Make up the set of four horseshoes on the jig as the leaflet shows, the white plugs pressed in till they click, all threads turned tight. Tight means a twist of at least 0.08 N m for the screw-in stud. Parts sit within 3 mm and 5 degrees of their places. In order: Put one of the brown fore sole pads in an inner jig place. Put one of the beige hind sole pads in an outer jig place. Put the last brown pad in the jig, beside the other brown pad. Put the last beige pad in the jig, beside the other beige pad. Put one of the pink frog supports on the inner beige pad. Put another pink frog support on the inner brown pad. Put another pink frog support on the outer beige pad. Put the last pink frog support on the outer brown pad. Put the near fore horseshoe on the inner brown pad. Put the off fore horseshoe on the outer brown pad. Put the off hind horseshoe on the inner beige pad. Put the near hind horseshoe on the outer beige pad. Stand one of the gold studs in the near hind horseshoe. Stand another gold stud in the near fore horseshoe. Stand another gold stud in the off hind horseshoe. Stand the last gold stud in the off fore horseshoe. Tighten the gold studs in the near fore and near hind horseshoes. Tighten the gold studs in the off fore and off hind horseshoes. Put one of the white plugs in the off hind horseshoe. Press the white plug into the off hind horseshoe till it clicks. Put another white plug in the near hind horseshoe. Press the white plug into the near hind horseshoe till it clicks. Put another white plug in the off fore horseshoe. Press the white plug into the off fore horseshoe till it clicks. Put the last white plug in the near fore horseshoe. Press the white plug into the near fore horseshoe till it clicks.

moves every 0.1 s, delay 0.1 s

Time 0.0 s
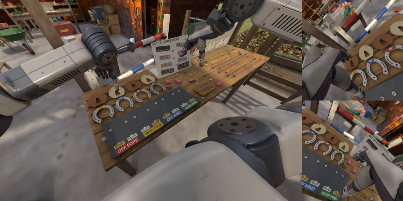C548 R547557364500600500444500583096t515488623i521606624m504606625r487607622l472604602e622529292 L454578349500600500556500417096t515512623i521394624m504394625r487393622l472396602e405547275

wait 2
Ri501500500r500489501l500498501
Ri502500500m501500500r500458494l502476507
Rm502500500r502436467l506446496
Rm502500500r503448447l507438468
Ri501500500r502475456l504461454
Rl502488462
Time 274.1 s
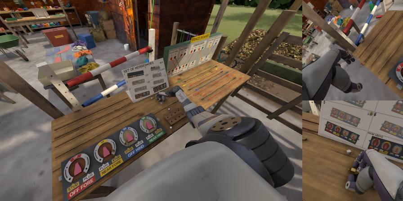C548 R517680406460588474443498582010t517529606i517565607m506543574r490540566l478539560e561615322 L351596275500600500523500403067t515494624i524413626m506412625r490459566l478461560e372557171

Rt500501500i501495500
Rt500501500i501495500
Rt500502500i501495500
Rt500500499i500499499l500500499
R500501500t500502498i500498498m500500497r500500497l501500497
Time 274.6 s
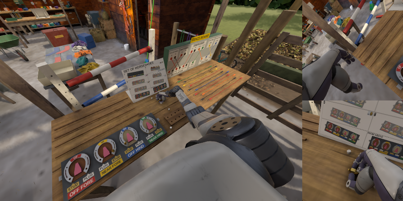C548 R517680406460588475443498582005t518531607i518560608m507543574r490540566l478539560e561615322 L351596275500600500523500403067t515494624i524413626m506412625r490459566l478461560e372557171

hold
R500501500t501504499i501496499m500500497r500500497
R500501500m500500497r500500497l501500497
R500502500m500500497
Rt500503499i500496498m500500497r500500497
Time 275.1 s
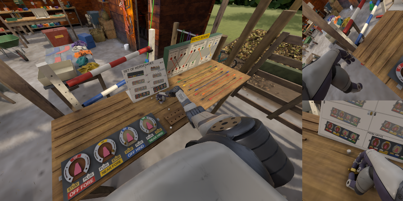C548 R517681406460588475443498582004t518532606i519560608m507544570r490540562l479539556e561615323 L351596275500600500523500403067t515494624i524413626m506412625r490459566l478461560e372557171

Rm500500497r500501497l500501498
hold
Rm500500497l500501498
hold
Rm500501498r500501499l500501499
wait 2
R500497500r499501499
R500492500
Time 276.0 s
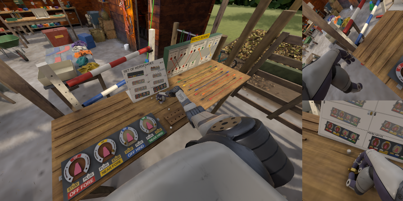C548 R517681406460588475443498582004t518533606i518560608m507545564r490541558l478541552e561615323 L351596275500600500523500403067t515494624i524413626m506412625r490459566l478461560e372557172

R500487500501499499500
R500485498502497498500
R500481492505493494500
R500478484508489491500t500503499i501496499
R501474469511485488500
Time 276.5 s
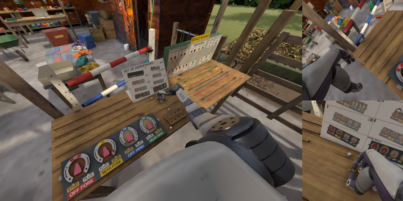C548 R517675405464590476440498580004t518533606i518559607m507545564r490542557l478541552e565616320 L351596275500600500523500403067t515494624i524413626m506412625r490459566l478461560e372557171

R502472455513482486500
R504473443515480486500
R504475437516480487500t500504498
R504479433517480489500
R505482432518480490500
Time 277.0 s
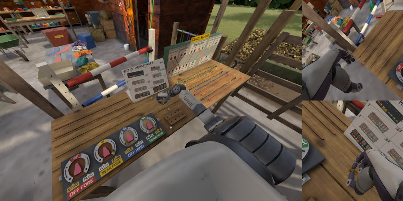C548 R520662380493600494417498556004t518533607i519559608m507545564r490542557l478541552e590616301 L351596275500600500523500403067t515494624i524413626m506412625r490459566l478461560e372557171

R505488436518480491500
R505492442518480492500
R503496456516482494500
R503500470514486495500
R501503483510490497500
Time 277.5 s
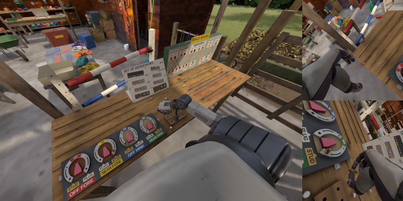C548 R523657356504598521404497529004t518533607i519559608m507545564r490542557l478541552e605611286 L351596275500600500523500403067t515494624i524413626m506412625r490459566l478461560e372557171

R501505491506494498500t500502499i500497499m500500501
Ri500498499m500500502r500500501l500499501e501501494
R500502499m500499503r500500502
Rl501499502
Rr500500502
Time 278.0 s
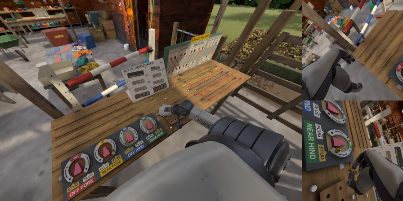C548 R523659351504595531402498520003t518533607i518559608m507544566r490542559l478540553e607610281 L351596275500600500524500403067t515494624i524413626m506412625r490459566l478461560e372557171

hold
B500503500
B500511500
B500524500
B500538499
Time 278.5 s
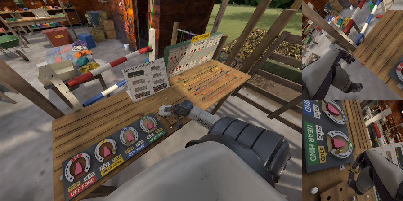C548 R523659351504595530402498520003t518533607i518559608m507544567r490542560l479540554e607610281 L351595275499600500523500403067t515494624i524413626m506412625r490459566l478461560e372557171

B500550499
B500558499
B500563500
B500564499
B499561499
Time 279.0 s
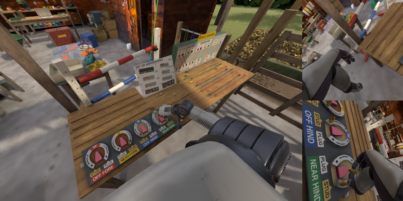C548 R523659351504595530402498520003t518533607i518559608m507544567r490542560l479540554e610610283 L351596275500600500523500403067t515494624i524413626m506412625r490459566l478461560e376557173

B499556499
B500549500
B500538500
B500524500
B500510500
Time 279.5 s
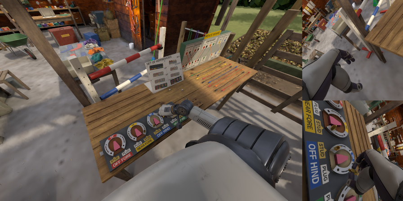C548 R524658352505595531402498520003t518533607i518559608m507544567r490542560l479540554e609610283 L351596275500600501523500403067t515494624i524413626m506412625r490459566l478461560e375557173

hold
hold
hold
hold
hold
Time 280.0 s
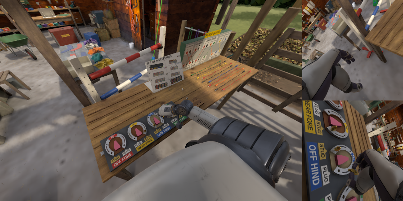C548 R523659351504595530402498520003t518533607i518559608m507544567r490542560l479540554e606610281 L351595275500600500524500403067t515494624i524413626m506412625r490459566l478461560e371557171

hold
R501500500
hold
hold
hold
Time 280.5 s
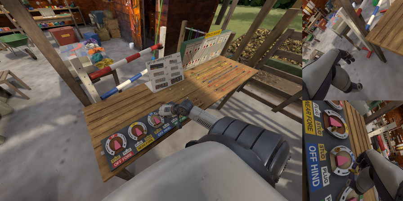C548 R523659351504595530402498520003t518533607i518559608m507544567r490542560l479540554e607610281 L351596275500600500523500403067t515494624i524413626m506412625r490459566l478461560e372557171

R494496496503500499500
R488494491507500498500
R476493482511500498500
R464494473514500497500
R453496466514500497500e459539464
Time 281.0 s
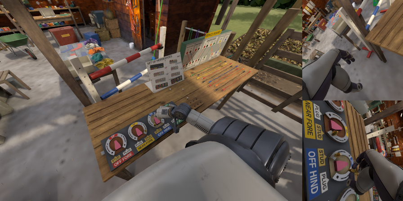C548 R515656346507590542402498520003t518533607i518559608m507544567r490542560l479540554e601617275 L351596275500600500523500403067t515494624i524413626m506412625r490459566l478461560e372557171

R445497461514500497500e449540458
R442499460513500498500e444535456
R441500460513500498500e443528455
R443503461512500497500e447520460
R443504460511500497500e458514478
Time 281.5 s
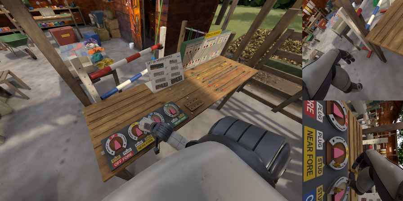C548 R491655329510580559402498519003t518533607i518559608m507544567r490542560l479540554e581631258 L351596275500600500523500403067t515494624i524413626m506412625r490459566l478461560e372557171

R443505460511499498500e468511500
R443506461512499498500e471511515
R443508461512499498500e466511524
R444510462512500498500e459509520
R446514462513500497500e454507504
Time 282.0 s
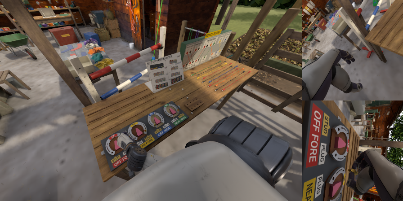C548 R460658309513565574402499519003t518533607i518559608m507544567r490542560l479540554e558638259 L351596275500600500523500403067t515494624i524413626m506412625r490459566l478461560e372557171

R449516464514500497500e453503490
R457517469514499497500e459501492
R467518476512499498500e466500506
R480517486508499499500e478501514
R490514494504500500500e487501513
